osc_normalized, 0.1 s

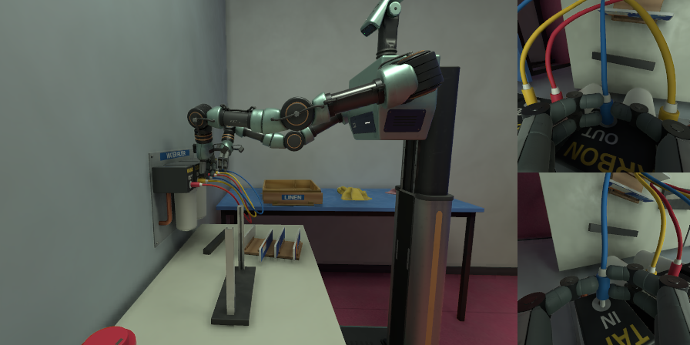R 662 -185 266, 9 42 -90, -5 91 42, 7, tips 0 -14 129, 12 10 132, -12 11 130. L 679 24 269, 2 -37 -93, 10 93 -36, 7, tips 0 16 132, 12 -8 131, -12 -9 131. Base. Camera 448 947 408, 5 -99 -13, -100 -4 -1

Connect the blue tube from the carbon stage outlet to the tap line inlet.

[0.000, 0.000, 0.000, 0.000, 0.000, 0.000, 1.00, 0.000, 0.000, 0.000, 0.000, 0.000, 0.000, 0.000, 0.000, 0.000, -0.002, 0.005, -0.007, -0.026, -0.012, -0.009, 1.00, 0.000, 0.000, 0.000, 0.000, 0.000, 0.000, 0.000, 0.000, 0.000, 0.000, 0.000, 0.000]
